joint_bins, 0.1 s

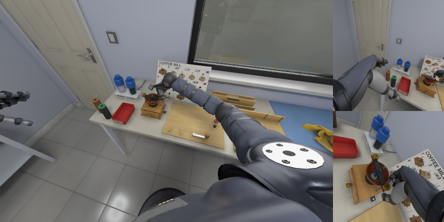R joints 51 34 -47 82 37 -69 30, 669 -229 157, 0 0 -100, 100 6 0, 22, tips 15 21 124, 15 74 125, 6 43 74, -10 40 66, -21 39 59. L joints 20 55 9 115 79 -62 39, 541 297 401, 28 -70 -65, -95 -12 -28, 96, tips 15 12 123, 21 -106 124, 4 -106 125, -13 -107 122, -28 -104 102. Torso joints 785. Base. Head -24 49. Camera 121 -32 674, 60 -27 -75, -41 -91 0

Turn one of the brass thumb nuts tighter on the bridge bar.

128 128 128 128 128 128 128 56 128 128 128 128 128 128 128 128 128 128 128 128 128 128 128 128 128 128 128 128 128 128 255 128 128 128 128 128 128 128 128 128 128 128 128 128 128 128 128 128 128 128 128 128
